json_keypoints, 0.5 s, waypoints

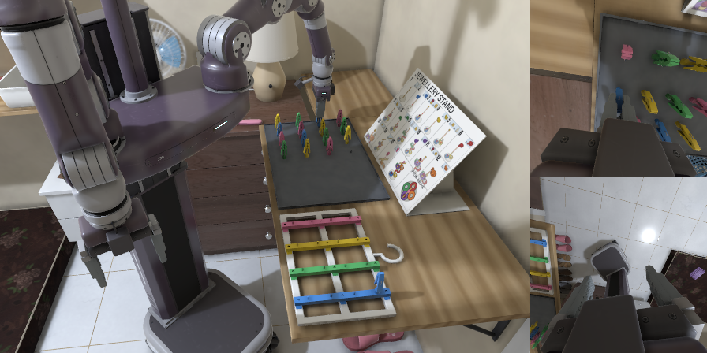R 280 -269 272, 1 0 -100, -34 -94 0, 94. L 34 654 72, 0 1 -100, 72 -70 0, 11. Base. Camera 743 -407 802, -53 56 -63, 74 67 -3
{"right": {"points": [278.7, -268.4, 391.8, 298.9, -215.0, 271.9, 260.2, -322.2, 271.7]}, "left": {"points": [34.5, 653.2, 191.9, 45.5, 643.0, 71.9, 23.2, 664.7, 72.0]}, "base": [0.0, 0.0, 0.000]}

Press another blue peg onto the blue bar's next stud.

{"right": {"points": [278.9, -268.9, 391.7, 298.9, -215.3, 271.8, 260.3, -322.6, 271.6]}, "left": {"points": [62.2, 622.2, 273.5, 69.2, 615.4, 153.5, 55.6, 630.3, 153.6]}}
